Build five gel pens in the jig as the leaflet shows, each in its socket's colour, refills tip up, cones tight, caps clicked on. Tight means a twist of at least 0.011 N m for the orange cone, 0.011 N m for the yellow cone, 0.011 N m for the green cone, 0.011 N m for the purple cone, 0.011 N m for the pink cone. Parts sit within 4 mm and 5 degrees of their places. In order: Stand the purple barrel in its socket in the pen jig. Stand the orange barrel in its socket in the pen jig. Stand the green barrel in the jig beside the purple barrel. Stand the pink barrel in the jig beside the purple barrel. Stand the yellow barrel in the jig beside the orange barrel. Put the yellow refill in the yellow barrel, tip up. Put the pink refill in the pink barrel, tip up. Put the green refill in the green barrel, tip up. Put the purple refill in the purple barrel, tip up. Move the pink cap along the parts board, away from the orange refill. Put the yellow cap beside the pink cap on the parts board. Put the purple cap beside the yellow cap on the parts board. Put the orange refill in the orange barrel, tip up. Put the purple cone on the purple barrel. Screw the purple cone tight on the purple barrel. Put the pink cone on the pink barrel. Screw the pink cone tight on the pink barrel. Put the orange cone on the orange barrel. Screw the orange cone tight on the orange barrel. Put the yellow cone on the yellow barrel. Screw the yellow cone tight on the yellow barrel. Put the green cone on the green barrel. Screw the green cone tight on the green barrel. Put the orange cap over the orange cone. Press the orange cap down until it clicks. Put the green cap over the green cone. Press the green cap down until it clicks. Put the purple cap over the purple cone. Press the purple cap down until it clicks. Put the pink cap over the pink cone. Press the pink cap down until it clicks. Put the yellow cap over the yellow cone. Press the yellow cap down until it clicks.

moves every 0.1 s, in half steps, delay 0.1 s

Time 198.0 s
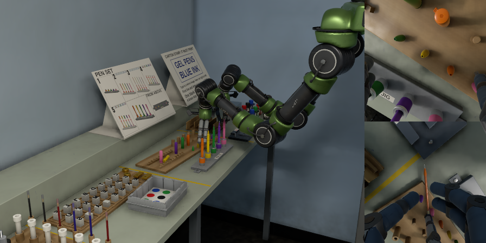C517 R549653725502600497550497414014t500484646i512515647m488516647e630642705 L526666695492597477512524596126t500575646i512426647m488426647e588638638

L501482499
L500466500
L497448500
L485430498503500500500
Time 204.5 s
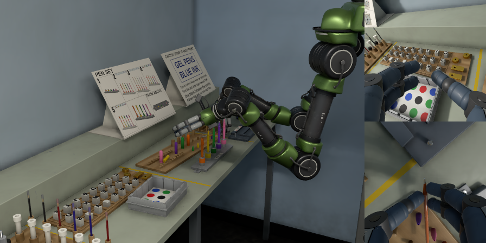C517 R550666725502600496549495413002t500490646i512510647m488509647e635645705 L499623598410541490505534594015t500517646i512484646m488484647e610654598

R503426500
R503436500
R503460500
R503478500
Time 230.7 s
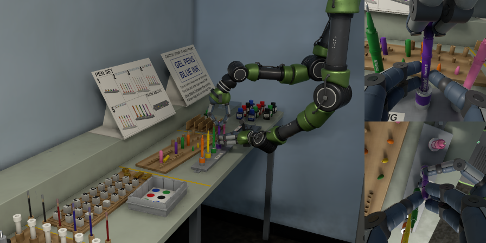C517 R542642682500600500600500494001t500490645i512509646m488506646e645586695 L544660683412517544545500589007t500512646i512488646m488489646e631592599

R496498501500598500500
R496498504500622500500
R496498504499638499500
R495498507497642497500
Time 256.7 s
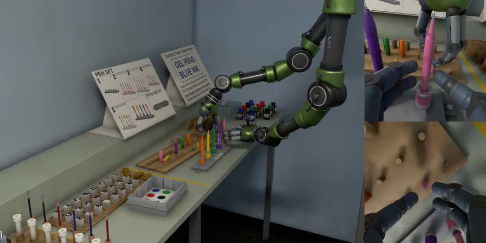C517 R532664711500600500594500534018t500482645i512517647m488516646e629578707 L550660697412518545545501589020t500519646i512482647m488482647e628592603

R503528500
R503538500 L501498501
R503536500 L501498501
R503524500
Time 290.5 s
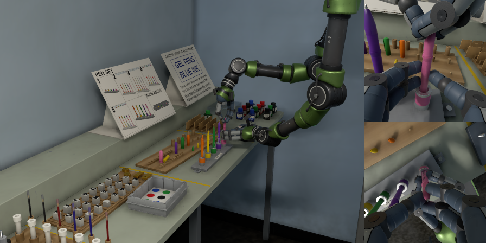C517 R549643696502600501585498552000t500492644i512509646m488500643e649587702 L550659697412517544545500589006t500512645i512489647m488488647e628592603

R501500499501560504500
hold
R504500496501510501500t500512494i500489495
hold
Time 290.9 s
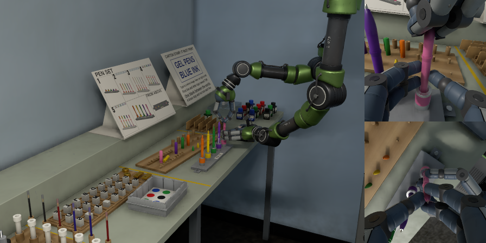C517 R549643696500600500598500520000t500492644i512507646m488500643e653588701 L550659697412517544545500589006t500512645i512489647m488488647e628592603

hold
R506500497
Rt500510495i500491495m500498499
Rt500502499i500498498m500505502
Rt500493501i500506500m500513503
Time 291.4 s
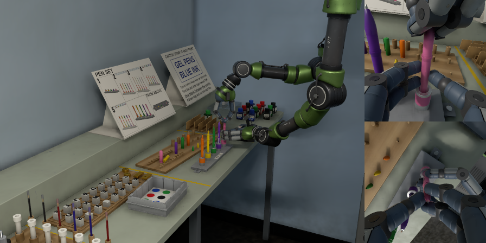C517 R549643696499600500598501519000t500493643i512508646m488500643e653588700 L550659697412517544545500589006t500512645i512488647m488488647e628592603

Rt500490502i500509501m500515503 Lt500497498m500506497
Rt500489502i500510501
hold
Rt500498501i500502501
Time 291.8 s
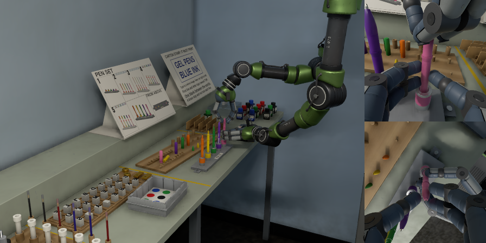C517 R549643696499600500598500520013t500484645i512515646m488514646e653588700 L550659697412517544545500589007t500512645i512489647m488489647e628592603

Ri500499500 Lt500496499m500504498
R503500500501496499500t500501500i500499500
R503502500500490497500
R503504500500474497500
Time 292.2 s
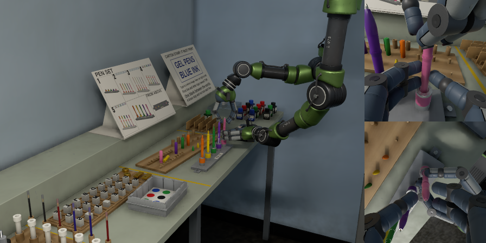C517 R549643696500600500598500520017t500482646i512517647m488516646e653588700 L550659697412517544545500589007t500513645i512489647m488489647e628592604

R503502500499450499500
R503498500500420497500
R504496502502396496500
R504498502506378492500
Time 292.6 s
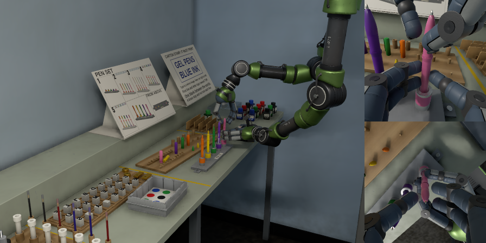C517 R549644696502600501590498544017t500482646i512517647m488516646e651588701 L550659697412517544545500589007t500513645i512489647m488489647e628592604

R504498502510370491500
R504498499516368491500
R504498499520368492500
R507498499526370495500
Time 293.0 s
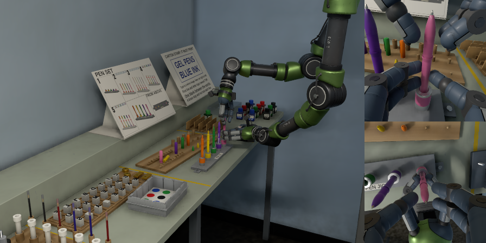C517 R550644697503600509538491592017t500482646i512517647m488516646e641584703 L550659697412517544545500589007t500512645i512489647m488489647e628592604

R507498502528370501500
R507500502528370507500
R506500503524370511500
R507500505521370514500
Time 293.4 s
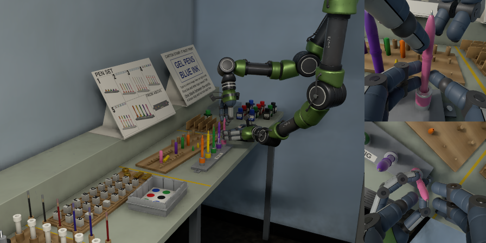C517 R550644697490597523465475590017t500482646i512517647m488516646e636582701 L550659697412517544545500589007t500513645i512489647m488489647e628592603

R505500506516370515500
R504500507509368513500
R502500509504368510500
R498498510501368504500
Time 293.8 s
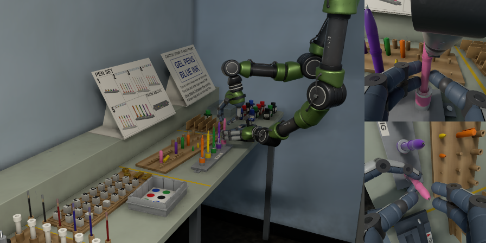C517 R550644698466593516416462539017t500482646i512517647m488516646e641584699 L550659697412517544545500589007t500513645i512489647m488489647e628592604

R497498508500368500500
R494498505503368494500
R491498502506368489500
R490498498511376485500
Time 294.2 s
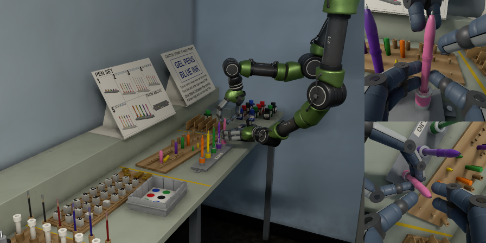C517 R549644699463592487413461470017t500482646i512517647m488516646e641584701 L550659697412517544545500589007t500513645i512489647m488489647e628592604

R492498497513390485500
R496498496512418489500
R499498496507452493500 Li500504498m500504499
hold
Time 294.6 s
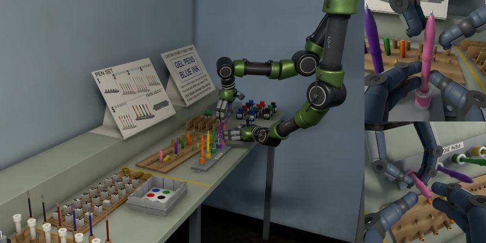C517 R548644699482595475444469423017t500482646i512517647m488516646e634581700 L550659697412517544545500589007t500513645i512489647m488489647e628592604

hold
R503498500
hold
Rt500504500i500496500m500497500
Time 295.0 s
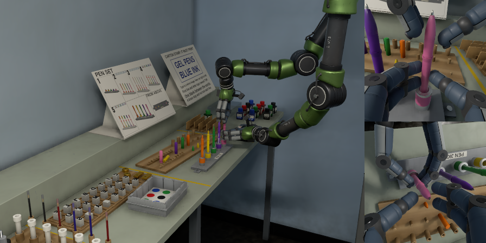C517 R548644698488596475455472415017t500482646i512517647m488516646e633581700 L550659697412517544545500589007t500513645i512489647m488489647e628592604

R501496499500502503500t500505500i500495500m500496500
Rt500505500i500495500m500496500
Rt500505500i500495500m500496500
R503498500500500503500t500505500i500495500m500496500
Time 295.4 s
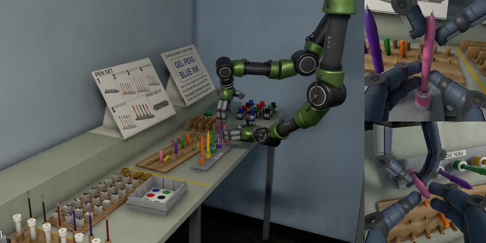C517 R548644698487596475454472416010t500486646i512513647m488513646e634581699 L550659697412517544545500589007t500513645i512489647m488489647e628592604

Rt500505500i500495500m500496500
Rt500500499i500499499m500496500
Rt500499499m500495500
R503498500499504501500
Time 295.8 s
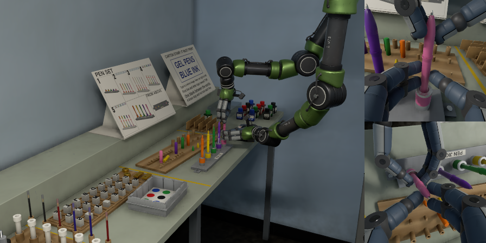C517 R548644698486596475454471416004t500489646i512511647m488509646e634581700 L550659697412517544545500589007t500513645i512489647m488489647e628592604

R506498500494528503500t500504499i500496499m500499499
R510498502490558507500t500510496i500492497m500496497
R513500502488592511500t500516493i500488495m500492495
R514500501488614514500t500516493i500486495m500491496
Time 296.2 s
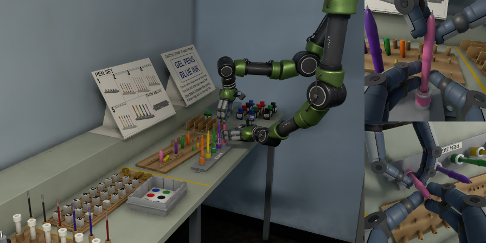C517 R548644698478594475440467427000t500491645i512510647m488505645e636582700 L550659697412517544545499589007t500513645i512489646m488489647e628592603

R514500498491626514500t500513494i500486494m500494497
R513500493493632510500i500485493
R512498489496634504500i500484493
R509498486496634498500t500511495
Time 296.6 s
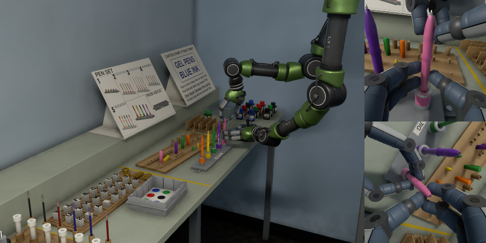C517 R550644699459591495410459487000t500493644i512510647m488501643e642585700 L550659697412517544545500589007t500512645i512488647m488488647e628592603

R506498483495634491500t500512494i500486494
R504496483491634487500
R501496483485632484500
R498494486478632485500
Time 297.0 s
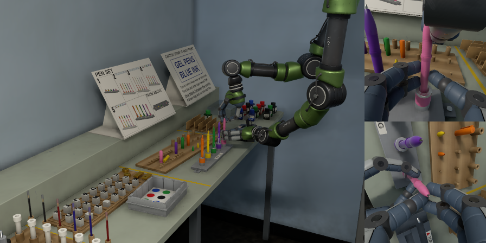C517 R551644699471593522425464556000t500496643i512509647m488502643e641584699 L550659697412517544545500589007t500512645i512488647m488488647e628592603

R496494487472630487500m500494498
R495494488468632492500 Lt500498500i500506498m500506498
R493494490468630497500
R493494490467632503500t500508496
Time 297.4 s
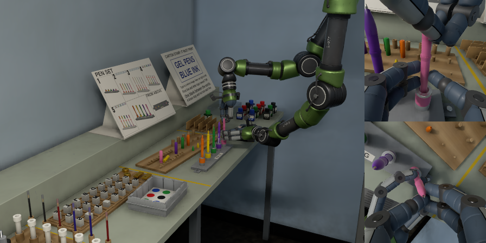C517 R551644698496598521485479597000t500498642i512507646m488503644e637582701 L550659697412517544545500590007t500512645i512488647m488488647e628592603

R492494491471632507500
R492494491475632512500i500489495
R492496494482634513500m500492497
R490496495488632514500
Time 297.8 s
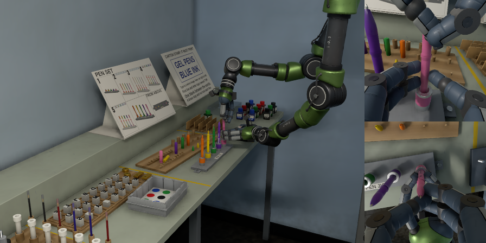C517 R551644696504600505557494582000t500500641i512506645m488504644e644585703 L550659697412517544545500590007t500512646i512488647m488488647e628592604

R490496495494620511500
R490498495500600508500t500506497
R492498500501564507500
R492498500501532504500t500506497
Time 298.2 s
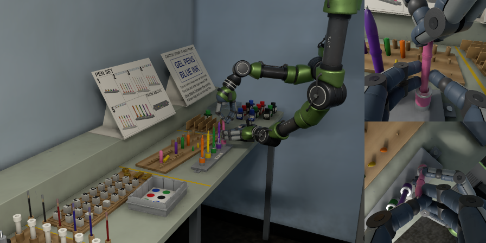C517 R550644695501600499596499528000t500500641i512504645m488504645e653588701 L550659697412517544545500590007t500513646i512488647m488489647e628592604

hold
hold
R496498501
Ri500491496m500491496
R499498501
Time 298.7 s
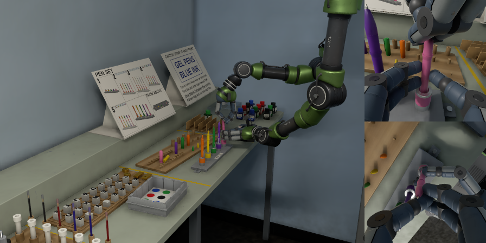C517 R550644695500600499598500519000t500501641i512505645m488504645e654589700 L550659697412517544545500590007t500513646i512489647m488489647e627592604

R501498499
R506498497
R509496498
R511492498t500506497
R511484498t500504498i500493497m500493497
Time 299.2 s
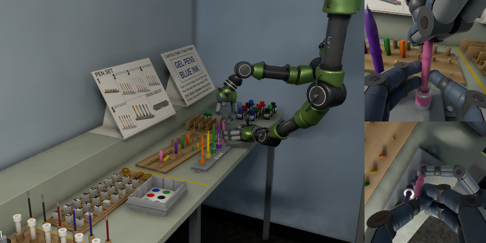C517 R551644695500600499598501520000t500500641i512503645m488504645e655589700 L550659697412517544545500590007t500513646i512489647m488489647e628592604

R509472498t500500501i500497499m500497499
R506454497t500501500i500497499m500496499
R503440500t500503499i500495498m500495498
R500428500t500506497i500494497m500493497 Lt500495498i500503499m500503499
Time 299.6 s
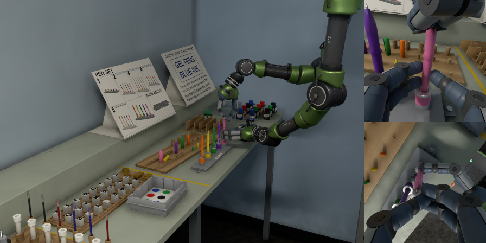C517 R552640695499600500598501520000t500499642i512503645m488504645e656589700 L550659697412517544545500589007t500513646i512489646m488490647e628592604

R500438500t500507496i500492496m500491496
R501460499t500508496i500491496m500490496
Rt500508496
Rt500503499i500496498m500495498
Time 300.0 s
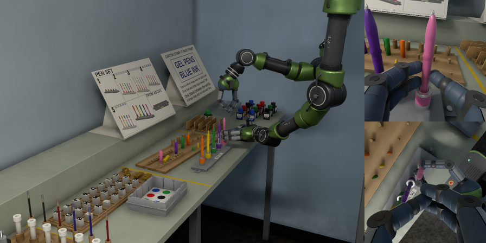C517 R552630695499600500598501520000t500500642i512502645m488503645e655589700 L550659697412517544545500589007t500513646i512489647m488489647e628592604

Rt500496502i500502500m500501500
Rt500495502i500503501m500502501 Lt500497499i500503499
Rt500493502i500505501m500504501 Lt500499500i500501500m500501500
R503498500t500488502i500510501m500509501 Lt500501500i500499500m500499500
Rt500485502i500513501m500512501 Lt500502500i500498500m500498500
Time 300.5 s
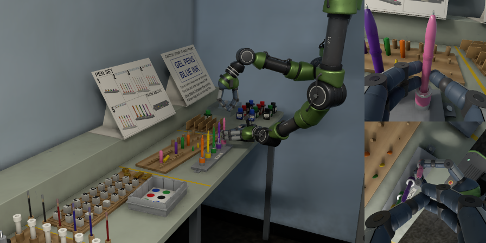C517 R552629695499600500598501520000t500496643i512505646m488505646e655589700 L550659697412517544545500589008t500513646i512489647m488489647e628592604

Rm500510501 Lt500503500i500496500m500496500
Lt500504500i500495500m500495500
Lt500505500i500495500m500494500
Rm500501500 Lt500503500
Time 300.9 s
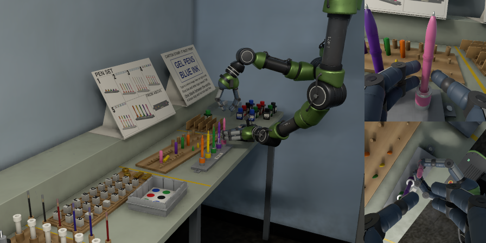C517 R552629695499600500598501520016t500483645i512516647m488516647e655589700 L550659697412517544545500589015t500517646i512485647m488485647e628592604

Rt500500501i500499500
Ri500499500
hold
Lm500500499
L506498497
L525496488
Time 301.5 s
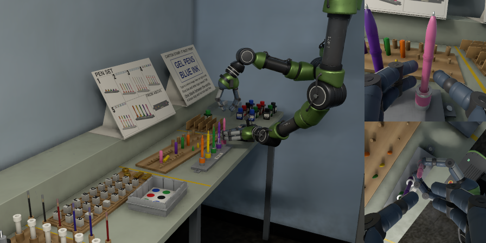C517 R552629695499600500598501520017t500482646i512516647m488516647e655589700 L550659697412517544545500589020t500519646i512482647m488482647e628592604

L545490475501500501500
L555474450505500509500
L546452428512500516500
L521426407516496526500
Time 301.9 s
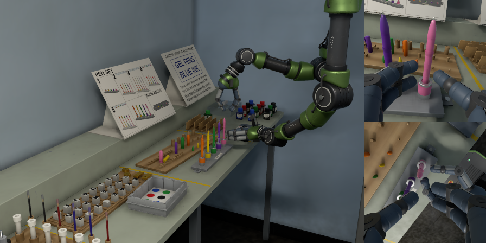C517 R552629695499600500598501520017t500482646i512516647m488516647e655589700 L557657692412515544545499589020t500519646i512482647m488482646e631592598

L490404398518492535500
L458392400518486540500
L433388409515478540500
L411390421511472536500
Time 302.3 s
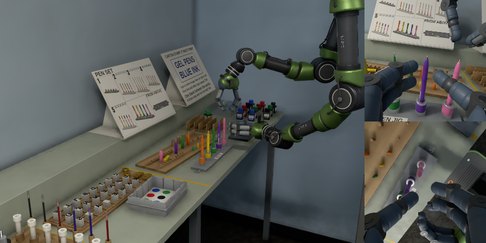C517 R552629695499600500598501520017t500482646i512516647m488516647e655589700 L556644677409497542542498591020t500519646i512482647m488482646e641590587

L397396429507466531500
L384402436506464524500
L378406444508466517500
L377412458513472505500
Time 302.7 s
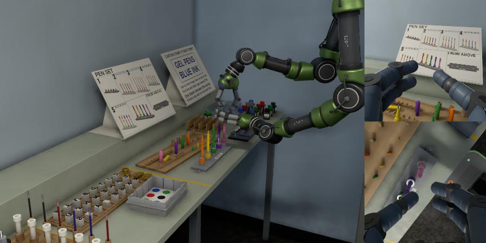C517 R552629695499600500598501520017t500482646i512516647m488516647e655589700 L537624663406477523524500597020t500519646i512482647m488482646e644590590

L385420475519480497500
L419442504525496486500
L455462525525508483500
L485482528519510485500
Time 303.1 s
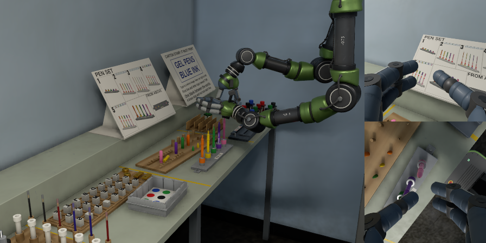C517 R552629695499600500598501520017t500482646i512516647m488516647e655589700 L519612660403478512515488598020t500519646i512482647m488482646e639591596

hold
hold
hold
hold
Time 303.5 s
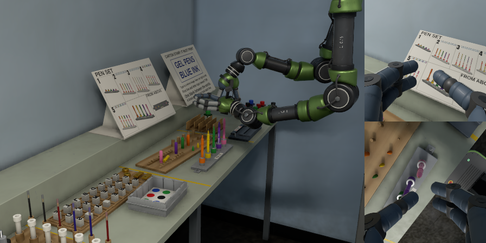C517 R552629695499600500598501520017t500482646i512516647m488516647e655589700 L518610663403482514518482597020t500519646i512482647m488482646e638591596

B500501500
B502509500
B506523500
B510537501
